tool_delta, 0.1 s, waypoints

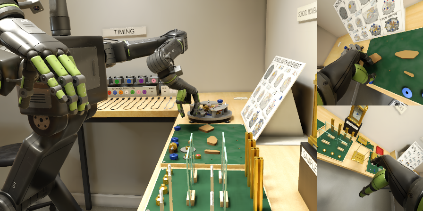R -178 90 471, 0 100 0, 93 0 -36, 96, tips 15 -12 123, 21 106 124, 4 106 125, -13 107 122, -28 104 102. L 95 266 1062, 0 100 0, -88 0 -47, 29, tips 15 -25 124, 23 -69 125, 6 -69 125, -10 -40 66, -21 -40 59. Base. Camera 344, -1 21 98, 100 5 0

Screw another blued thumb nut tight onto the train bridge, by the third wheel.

R500500500500500500500 L530550510500500488500t500500500i500500499m500500500r500500500l500500500 B500500500
